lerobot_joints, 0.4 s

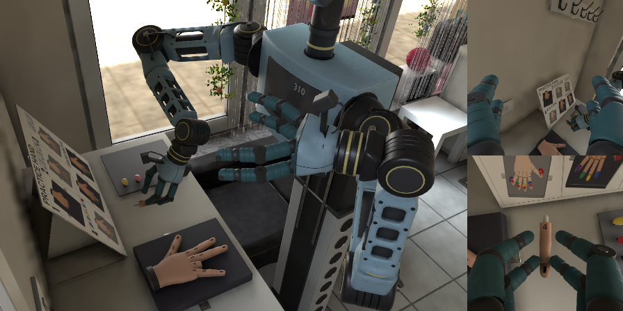R joints 82 45 -112 130 -143 81 18, 416 -144 999, 49 -10 -87, -20 -98 0, 25, tips 19 -21 132, 19 20 131, -19 13 130, -19 -14 130. L joints 38 33 28 129 -86 91 -86, 411 230 1451, 61 -79 -10, -78 -62 11, 112, tips 19 66 131, 19 -66 131, -19 -66 131, -19 66 131. Torso joints 841. Base. Camera 695 618 1804, -44 -63 -63, -85 53 6
{"right_j1.pos": 82.0, "right_j2.pos": 44.8, "right_j3.pos": -112.0, "right_j4.pos": 130.4, "right_j5.pos": -142.8, "right_j6.pos": 81.2, "right_j7.pos": 18.2, "right_grip.pos": 23, "right_thumb_x.pos": 18.6, "right_thumb_y.pos": -21.1, "right_thumb_z.pos": 131.6, "right_index_x.pos": 18.6, "right_index_y.pos": 20.5, "right_index_z.pos": 131.2, "right_middle_x.pos": -18.6, "right_middle_y.pos": 13.2, "right_middle_z.pos": 130.0, "right_ring_x.pos": -18.6, "right_ring_y.pos": -14.0, "right_ring_z.pos": 130.4, "left_j1.pos": 38.5, "left_j2.pos": 33.5, "left_j3.pos": 27.9, "left_j4.pos": 129.3, "left_j5.pos": -85.6, "left_j6.pos": 90.6, "left_j7.pos": -86.0, "left_grip.pos": 100, "left_thumb_x.pos": 18.6, "left_thumb_y.pos": 66.1, "left_thumb_z.pos": 131.0, "left_index_x.pos": 18.6, "left_index_y.pos": -66.2, "left_index_z.pos": 131.0, "left_middle_x.pos": -18.6, "left_middle_y.pos": -66.2, "left_middle_z.pos": 131.0, "left_ring_x.pos": -18.6, "left_ring_y.pos": 66.2, "left_ring_z.pos": 131.0, "t1.pos": 841.3, "forward.pos": 0.0, "left.pos": 0.0, "turn_left.pos": 0.0}

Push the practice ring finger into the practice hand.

{"right_j1.pos": 76.2, "right_j2.pos": 16.5, "right_j3.pos": -106.7, "right_j4.pos": 120.6, "right_j5.pos": -138.3, "right_j6.pos": 94.6, "right_j7.pos": 30.7, "right_grip.pos": 23, "right_thumb_x.pos": 18.6, "right_thumb_y.pos": -21.2, "right_thumb_z.pos": 131.5, "right_index_x.pos": 18.6, "right_index_y.pos": 19.6, "right_index_z.pos": 131.2, "right_middle_x.pos": -18.6, "right_middle_y.pos": 7.0, "right_middle_z.pos": 128.3, "right_ring_x.pos": -18.6, "right_ring_y.pos": -7.7, "right_ring_z.pos": 128.1, "left_j1.pos": 38.4, "left_j2.pos": 33.4, "left_j3.pos": 28.1, "left_j4.pos": 129.4, "left_j5.pos": -85.5, "left_j6.pos": 90.6, "left_j7.pos": -86.1, "left_grip.pos": 100, "left_thumb_x.pos": 18.6, "left_thumb_y.pos": 66.1, "left_thumb_z.pos": 131.0, "left_index_x.pos": 18.6, "left_index_y.pos": -66.2, "left_index_z.pos": 131.0, "left_middle_x.pos": -18.6, "left_middle_y.pos": -66.2, "left_middle_z.pos": 131.0, "left_ring_x.pos": -18.6, "left_ring_y.pos": 66.2, "left_ring_z.pos": 131.0, "t1.pos": 841.4, "forward.pos": 0.1, "left.pos": -0.1, "turn_left.pos": 0.0}
